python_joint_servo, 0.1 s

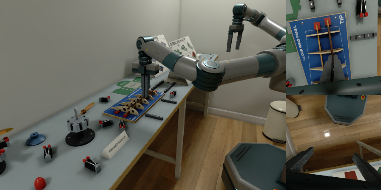R joints 112 31 -79 119 -62 99 -88, 443 -100 189, 0 0 -100, 0 100 0, 128. L joints 79 77 -63 80 82 -107 111, 521 682 46, -1 3 -100, -94 -34 0, 4. Torso joints 511. Base. Camera -146 1274 433, 69 -60 -40, -66 -75 -2
right.servo_j([1.963, 0.539, -1.381, 2.073, -1.081, 1.736, -1.534])
right.gripper.move(0.128)
left.servo_j([1.379, 1.344, -1.092, 1.403, 1.439, -1.863, 1.943])
left.gripper.move(0.004)
torso.move(0.511)
base.move(0.000, 0.000, 0.000)

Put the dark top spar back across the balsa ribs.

right.servo_j([1.963, 0.538, -1.381, 2.071, -1.081, 1.736, -1.534])
left.servo_j([1.370, 1.344, -1.094, 1.400, 1.441, -1.850, 1.940])
left.gripper.move(0.000)
